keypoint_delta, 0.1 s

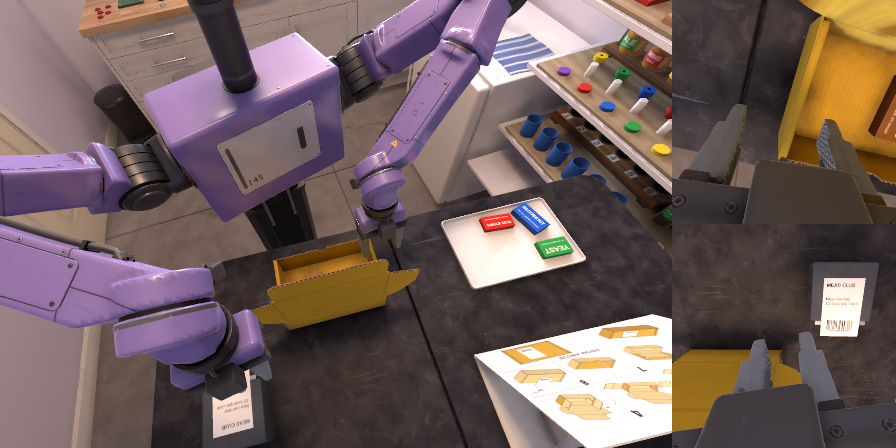R -152 465 43, 7 98 -16, -91 0 -40, 28. L 57 638 322, 5 99 -16, -95 -1 -32, 65. Base. Camera 760, -6 85 52, 100 7 0

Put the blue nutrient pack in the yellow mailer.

R500500500500500501500500501 L573506520505501499502499506 B500500500
